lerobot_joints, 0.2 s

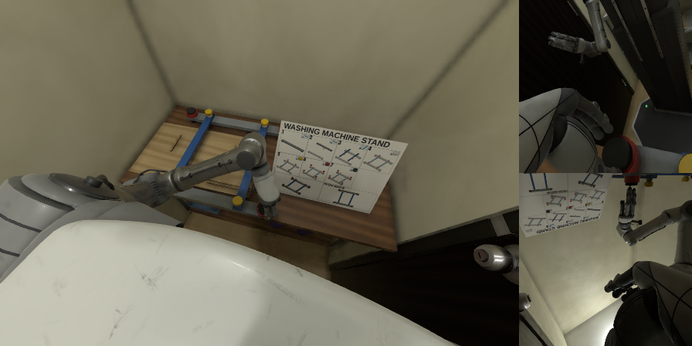R joints -58 13 -19 94 -10 101 -120, 80 -291 192, 44 -35 82, 52 85 9, 104, tips 9 -10 133, 25 112 135, 7 113 135, -11 113 131. L joints 18 34 -39 129 76 -96 -59, 351 104 93, 0 0 -100, 64 77 0, 47, tips 13 -18 134, 26 -82 136, 7 -82 135, -12 -46 60. Torso joints 855. Base. Camera 114 26 719, 49 20 -85, 38 -93 0
{"right_j1.pos": -58.4, "right_j2.pos": 12.5, "right_j3.pos": -18.5, "right_j4.pos": 93.6, "right_j5.pos": -10.3, "right_j6.pos": 100.7, "right_j7.pos": -120.2, "right_grip.pos": 100, "right_thumb_x.pos": 8.7, "right_thumb_y.pos": -10.1, "right_thumb_z.pos": 133.0, "right_index_x.pos": 24.9, "right_index_y.pos": 112.4, "right_index_z.pos": 134.9, "right_middle_x.pos": 6.5, "right_middle_y.pos": 112.8, "right_middle_z.pos": 135.3, "right_ring_x.pos": -11.4, "right_ring_y.pos": 113.2, "right_ring_z.pos": 131.3, "left_j1.pos": 17.6, "left_j2.pos": 34.2, "left_j3.pos": -39.3, "left_j4.pos": 129.4, "left_j5.pos": 75.5, "left_j6.pos": -96.3, "left_j7.pos": -58.5, "left_grip.pos": 45, "left_thumb_x.pos": 13.3, "left_thumb_y.pos": -18.4, "left_thumb_z.pos": 133.9, "left_index_x.pos": 26.2, "left_index_y.pos": -81.7, "left_index_z.pos": 135.6, "left_middle_x.pos": 6.7, "left_middle_y.pos": -81.7, "left_middle_z.pos": 135.2, "left_ring_x.pos": -11.6, "left_ring_y.pos": -46.1, "left_ring_z.pos": 60.5, "t1.pos": 855.2, "forward.pos": 0.0, "left.pos": 0.0, "turn_left.pos": 0.0}

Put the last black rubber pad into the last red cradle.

{"right_j1.pos": -58.4, "right_j2.pos": 12.5, "right_j3.pos": -18.5, "right_j4.pos": 93.5, "right_j5.pos": -10.3, "right_j6.pos": 100.7, "right_j7.pos": -120.2, "right_grip.pos": 100, "right_thumb_x.pos": 8.8, "right_thumb_y.pos": -9.9, "right_thumb_z.pos": 133.1, "right_index_x.pos": 24.9, "right_index_y.pos": 112.2, "right_index_z.pos": 134.9, "right_middle_x.pos": 6.5, "right_middle_y.pos": 112.7, "right_middle_z.pos": 135.4, "right_ring_x.pos": -11.4, "right_ring_y.pos": 113.0, "right_ring_z.pos": 131.4, "left_j1.pos": 20.7, "left_j2.pos": 34.9, "left_j3.pos": -36.9, "left_j4.pos": 132.8, "left_j5.pos": 80.2, "left_j6.pos": -98.4, "left_j7.pos": -53.5, "left_grip.pos": 55, "left_thumb_x.pos": 12.3, "left_thumb_y.pos": -14.4, "left_thumb_z.pos": 133.9, "left_index_x.pos": 26.2, "left_index_y.pos": -87.4, "left_index_z.pos": 135.6, "left_middle_x.pos": 6.6, "left_middle_y.pos": -87.5, "left_middle_z.pos": 135.1, "left_ring_x.pos": -11.5, "left_ring_y.pos": -45.1, "left_ring_z.pos": 67.5, "t1.pos": 855.3, "forward.pos": 0.0, "left.pos": 0.0, "turn_left.pos": 0.0}
